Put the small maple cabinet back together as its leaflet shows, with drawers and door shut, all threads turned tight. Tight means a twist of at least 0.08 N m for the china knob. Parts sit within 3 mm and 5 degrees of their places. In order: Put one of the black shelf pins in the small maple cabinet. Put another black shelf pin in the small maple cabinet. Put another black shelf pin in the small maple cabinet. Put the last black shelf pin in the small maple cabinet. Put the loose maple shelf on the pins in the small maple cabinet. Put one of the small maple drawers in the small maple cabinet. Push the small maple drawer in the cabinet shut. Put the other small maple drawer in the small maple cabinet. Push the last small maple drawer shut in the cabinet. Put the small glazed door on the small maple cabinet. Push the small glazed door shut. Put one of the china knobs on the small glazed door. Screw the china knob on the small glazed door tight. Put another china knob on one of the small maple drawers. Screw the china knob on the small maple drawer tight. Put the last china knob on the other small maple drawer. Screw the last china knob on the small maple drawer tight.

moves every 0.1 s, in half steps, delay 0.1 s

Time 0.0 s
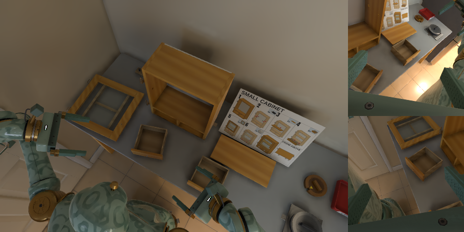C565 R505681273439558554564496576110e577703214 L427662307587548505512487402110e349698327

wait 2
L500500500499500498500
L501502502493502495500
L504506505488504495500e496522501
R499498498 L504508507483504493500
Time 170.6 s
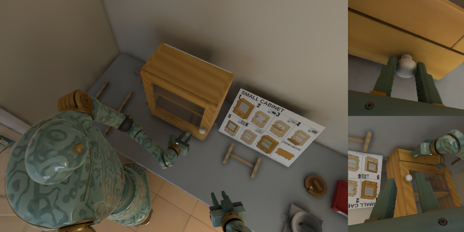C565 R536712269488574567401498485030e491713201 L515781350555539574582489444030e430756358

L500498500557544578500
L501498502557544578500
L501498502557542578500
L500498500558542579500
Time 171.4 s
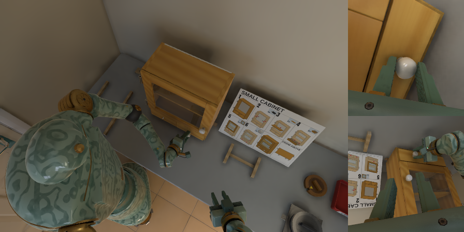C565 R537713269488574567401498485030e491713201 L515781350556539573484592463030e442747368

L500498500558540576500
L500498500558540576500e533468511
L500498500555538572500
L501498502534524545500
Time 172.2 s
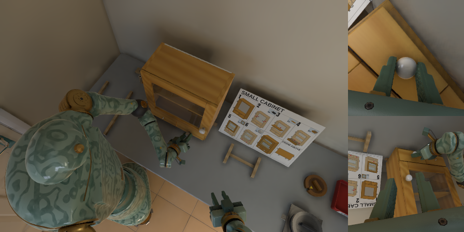C565 R537713269488574567401498485030e491713201 L515782349556539573424559527029e451739371

L500498500449466433500
L499500498442460421500
L499500498442460421500
L499500498443460422500
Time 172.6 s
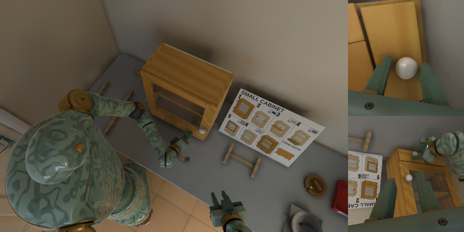C565 R537712269488574567401498485030e491713201 L516781350556539573459590484041e446743370

L498498501443460422500
L498498501442460421500
L499500498442460421500
L499500498442458421500
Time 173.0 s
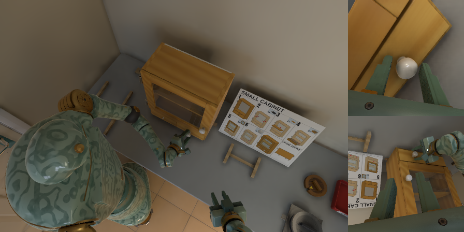C565 R537713269488574567401498485030e491713201 L516781350556539573523577441041e440749367

L498500501443460422500e477518483
L498500501443460422500
L499498498443460422500
L499498498443460422500
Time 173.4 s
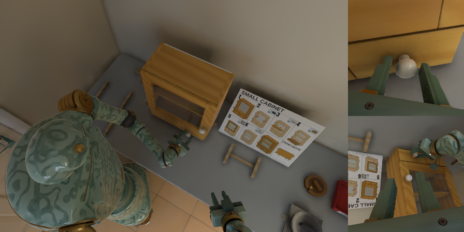C565 R537713269488574567401498485030e491713201 L516781350556539573573518434041e434753362

L499500498442458421500
L498500501442458421500
L498498501443460422500e480510477
L500498500443460422500
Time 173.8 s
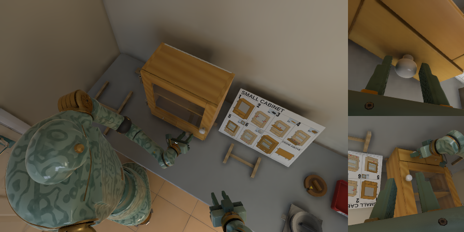C565 R537713269488574567401498485030e491713201 L515781350556539574579447468041e428757356

L499500498442460421500
L497500500443460422500
L500498500443460422500
L500498500442458421500e485506471
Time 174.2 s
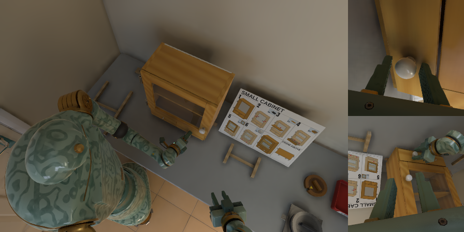C565 R537713269488574567401498485030e491713201 L515781351556538574535409521041e424759350

L499500498442458421500
L499498498442460421500
L499498498447464427500
L498498501466476455500
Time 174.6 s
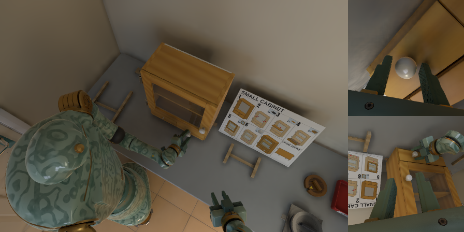C565 R537713269488574567401498485030e491713201 L515781351555538574470426560041e420760343

hold
L500500500499500498500
hold
L499500498504502505486
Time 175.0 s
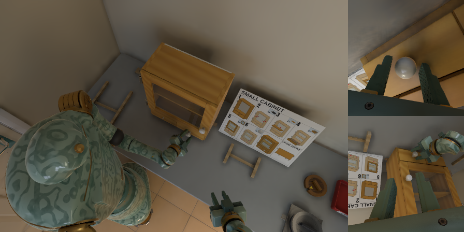C565 R537713269488574567401498485030e491713201 L515781351555538574457437565041e419760340

L499498498525516532500
L500498500545532561500e515498532
L501498502554540575500
L501498502557540578500
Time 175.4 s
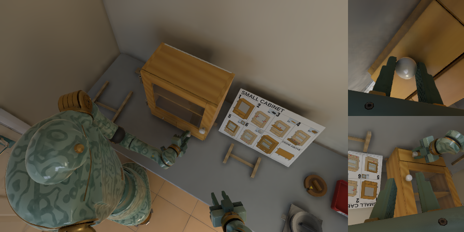C565 R537713269488574567401498485030e491713201 L515781350555538574490415552030e420760343

L500498500558540576500
L500498500557540575500
L500498500557540575500
L500498500557540575497e523488536
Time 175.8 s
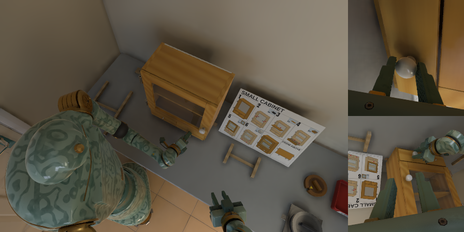C565 R537712269488574567401498485030e491713201 L515781350555539574552415506030e424759350

L500498500557540575500
L501498502557540575500
L500498503558540576500
L501498502558542576500
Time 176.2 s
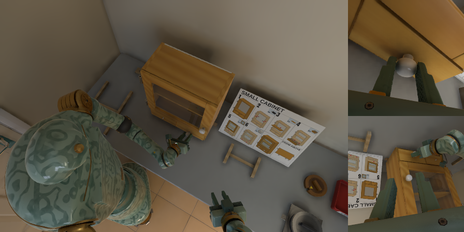C565 R537713269488574567401498485030e491713201 L515781350556539574583463457030e429757356

L501498502557542578500
L500500500556540576500
L500500500557540575500
L500500500557542575500e529478528
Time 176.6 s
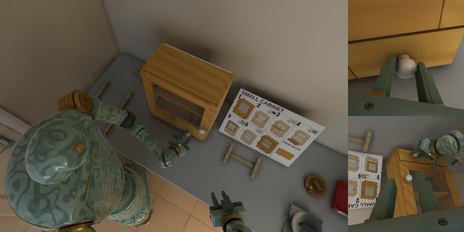C565 R537712269488574567401498485030e491713201 L515781350555538574566534433030e434754361

L500500500556542576500
L500498500554540578500
L500498500555540579500
L502498499557540578500
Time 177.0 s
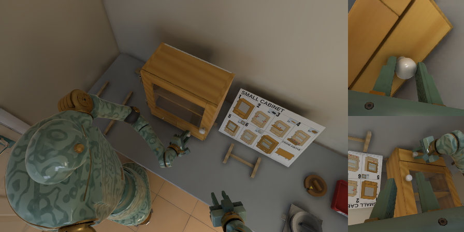C565 R537713269488574567401498485030e491713201 L515781350556539573509585448030e440749366

L500498500556540576500
L500498500556540576500
L500498500557540575500
L500498500553538570500e530470511
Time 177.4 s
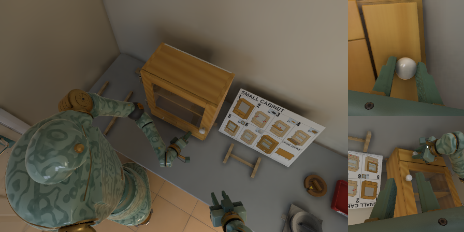C565 R537713269488574567401498485030e491713201 L516782350556539573448585494030e445744369

L501498502534524542500
L501498502512508514500
hold
hold
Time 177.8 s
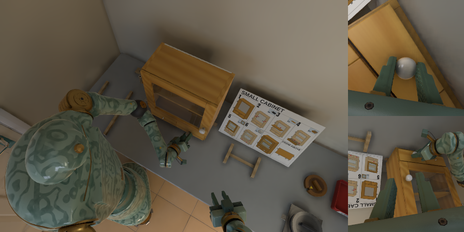C565 R537713269488574567401498485030e491713201 L516782350556539573429567519030e449740371

L500498500475482466512
L500498500451466431500
L500500500442460421500
L499498498442460421500
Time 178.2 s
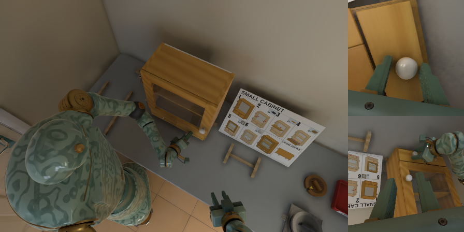C565 R537713269488574567401498485030e491713201 L516781350556539573453588490042e447742370

L497498500442460421500
L497500500442460421500
L500500500442460421500
L500500500443460422500
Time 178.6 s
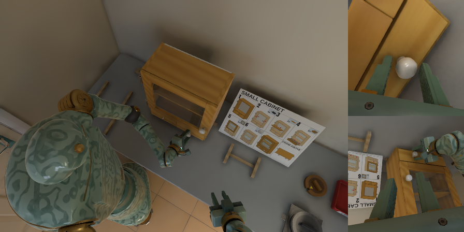C565 R537713269488574567401498485030e491713201 L516781350556539573517581444042e440748367

L497498500443460422500e477518483
L497498500442460421500
L500500500442460421500
L500500500443460422500
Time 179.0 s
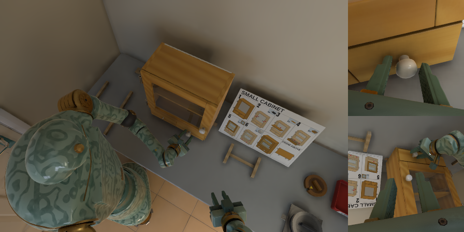C565 R537712269488574567401498485030e491713201 L516781350556539573570524433042e435753363

L497498500443460422500
L499498498442460421500
L500500500443460422500
L500500500443460422500e481510475
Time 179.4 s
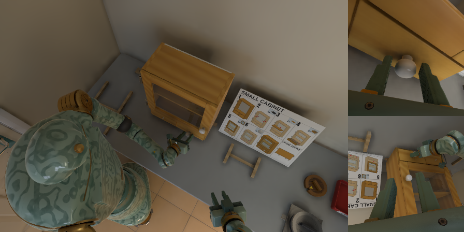C565 R537713269488574567401498485030e491713201 L516781350556538573580453463042e429757357

L497498500443460422500
L497498500440458422500
L499500498440460422500
L500500500443460422500e484506472
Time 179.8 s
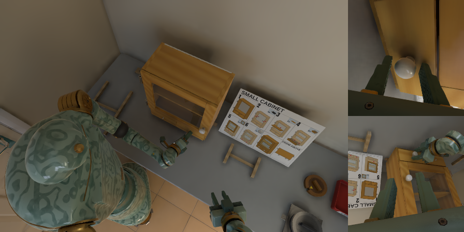C565 R537712269488574567401498485030e491713201 L515781351555539574541410516042e424759350

L500498500443460422500
L500498500442460421500
L497500500442460421500
L499500498448462428500e488502474
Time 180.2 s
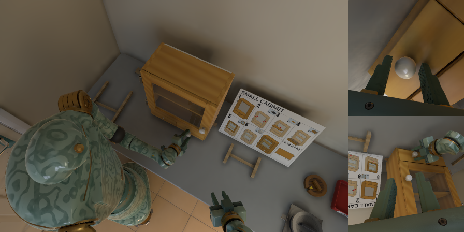C565 R537713269488574567401498485030e491713201 L516781351556538574476422558042e420760343

L499498498466476455500
hold
hold
hold
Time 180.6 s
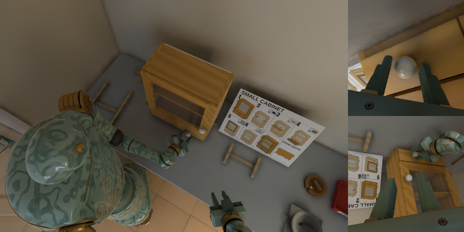C565 R537713269488574567401498485030e491713201 L515781351555538574449446566042e419760339

L500500500526518533486
L500500500551534567500
L500500500558540579500
L500498500558540579500
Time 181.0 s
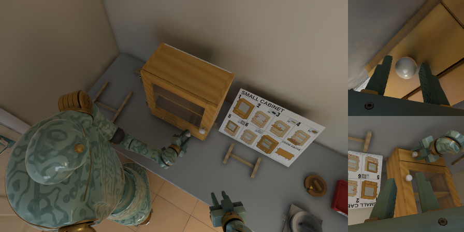C565 R537713269488574567401498485030e491713201 L516781351555538574482419555042e420760342

L498498501557540578500e520494538
L498500501557542578500
L501498502560542578500
L501498502561542579500
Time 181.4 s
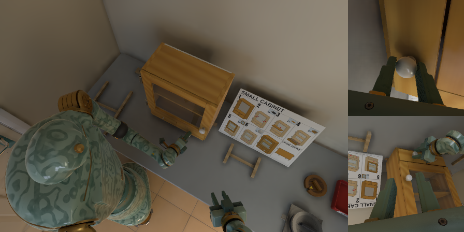C565 R537712269488574567401498485030e491713201 L515781350556539573546412511030e424759350

L501498502561542579497
L501498502560540578500
L500498503560542578500
L500498500558542576500e527484535
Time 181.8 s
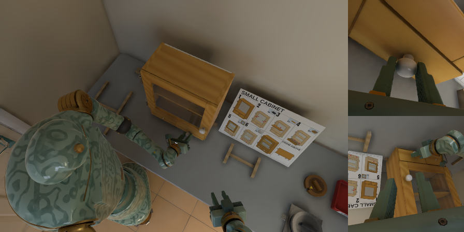C565 R537713269488574567401498485030e491713201 L516781350555539574582460459030e428757355

L500498500560542578500
L501498502558542579500
L503498500558542579500
L502498499557542578500
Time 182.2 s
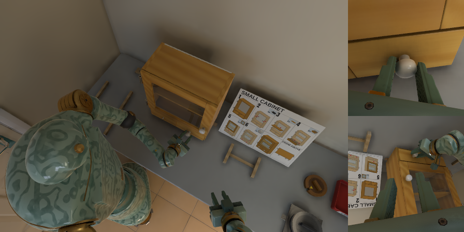C565 R537713269488574567401498485030e491713201 L515781350555539574566533433030e434754362

L500500500558544579500
L500500500558544579500
L500498500558542579500
L500498500558540579500e534470518
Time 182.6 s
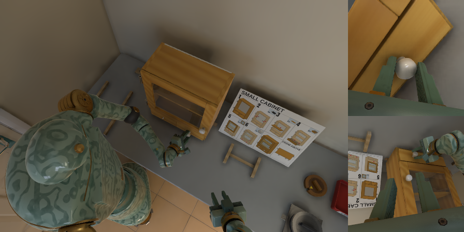C565 R537713269488574567401498485030e491713201 L516781350556538573509585449030e439749366

L500498500558540579500
L500498500558542579500
L500498500557542578500
L500498500555538572500
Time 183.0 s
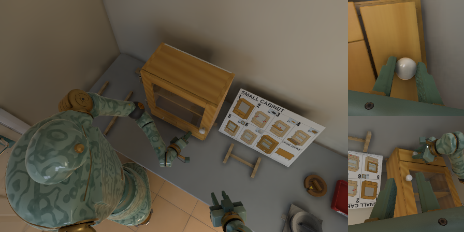C565 R537713269488574567401498485030e491713201 L516782350556539573446584497030e446743370

L500496500537524545500
L500496500513508515500
L500498500
hold
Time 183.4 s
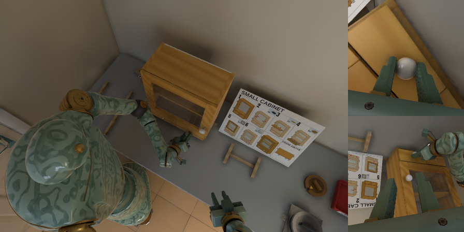C565 R537713269488574567401498485030e491713201 L516782350556539573426564522030e450740371

L500498500496498493512
L500498500475484466500
L499500498453468437500
L499500498444460424500
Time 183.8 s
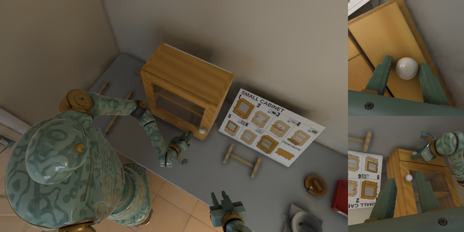C565 R537713269488574567401498485030e491713201 L516781350556539573437578507041e449741371

L499500498442460421500
L500498500442460421500
L498498501443460422500
L498500501443460422500
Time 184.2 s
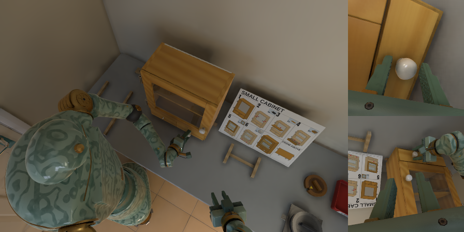C565 R537713269488574567401498485030e491713201 L516781350556539573496590456041e442747368

L499500498442460421500
L499498498442460421500
L498498501443460422500e477516483
L498500501443460422500
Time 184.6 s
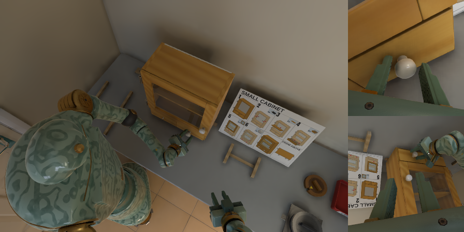C565 R537713269488574567401498485030e491713201 L516781350556539573557546432041e436752364

L500498500442460421500
L499498498443458422500
L499500498443460422500
L497500500443460422500
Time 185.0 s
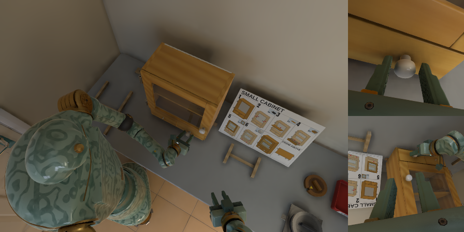C565 R537713269488574567401498485030e491713201 L516781350556539573583474451041e431756358

L498498501443460422500e482512476
L500500500443460422500
L499500498443460422500
L497500500442460421500
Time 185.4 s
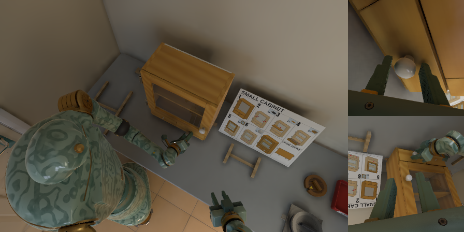C565 R537713269488574567401498485030e491713201 L516781351556538574558418499041e426758353

L497498500443460422500
L500498500443460422500e485504471
L500500500442460421500
L500500500442460421500
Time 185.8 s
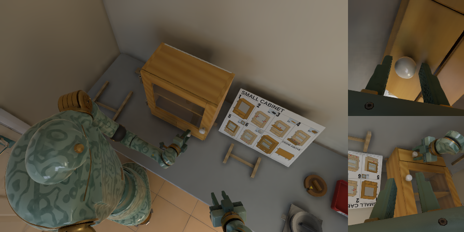C565 R537712269488574567401498485030e491713201 L516781351556538574497412547041e421760345

L499498498445462428500
L499498498466476455500
hold
L498500501
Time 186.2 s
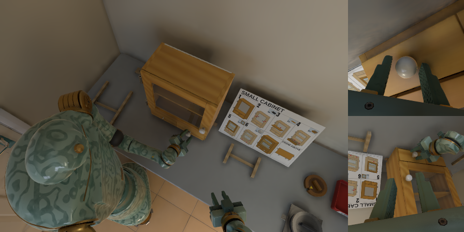C565 R537713269488574567401498485030e491713201 L516781351555538574452442566041e419760339

hold
hold
hold
L500498500525518534486e510500521
L500498500549534566500
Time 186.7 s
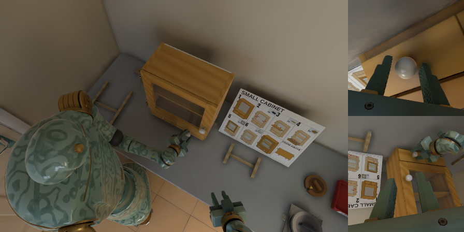C565 R537713269488574567401498485030e491713201 L516781351555538574452442566041e418760339

L500498500558540579500
L500498500560542581500
L500498500558542579497
L500498500558540576500e522492537
